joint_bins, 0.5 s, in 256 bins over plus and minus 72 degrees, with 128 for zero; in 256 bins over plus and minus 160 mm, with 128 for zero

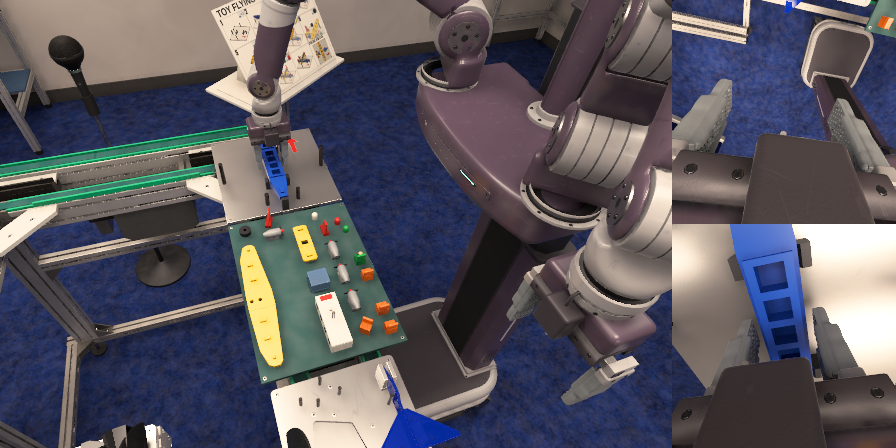R joints 19 47 27 89 0 17 -109, 428 -317 973, 0 0 -100, 100 -1 0, 53. L joints 48 4 7 127 0 42 -48, 252 399 1234, 0 0 -100, 0 -100 0, 94. Torso joints 905. Base. Camera 563 522 1685, -23 -62 -75, -95 32 3

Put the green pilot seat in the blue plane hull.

128 122 128 132 128 130 128 135 128 128 128 128 128 128 128 255 128 128 128 128
